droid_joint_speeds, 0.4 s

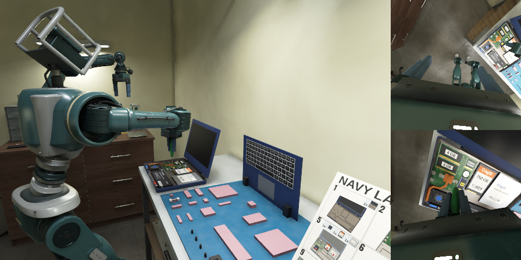R joints 83 20 -87 75 -96 89 48, 535 -79 116, 0 1 -100, 12 -99 -1, 17. L joints 141 37 -124 81 -52 98 -146, 471 250 406, 0 0 -100, 0 -100 0, 110. Torso joints 410. Base. Camera -335 -930 490, 77 60 -21, 62 -79 -1

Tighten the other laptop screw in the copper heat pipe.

[0.01, -0.01, 0.00, -0.01, 0.00, 0.01, 2.24, 1.00, 0.01, -0.01, 0.00, -0.02, 0.01, 0.02, -0.01, 0.00, -0.008, 0.000, 0.000, 0.000]
